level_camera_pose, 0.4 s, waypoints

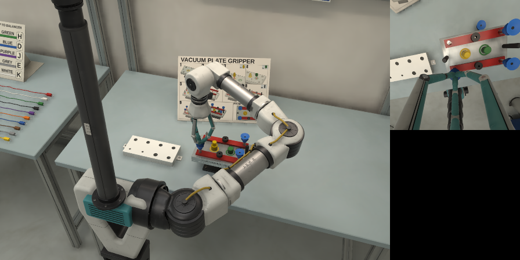R -4 1085 1096, 0 100 0, 51 0 -86, 0, tips 0 -5 200, 5 3 200, -4 3 200. Base. Camera 1246, -2 68 73, 100 2 0
R499771524500600500551500414000t500500500i500500500m500500500 B500500500

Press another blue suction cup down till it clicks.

R499774524500600500551500414030t500524489i471483484m530482483
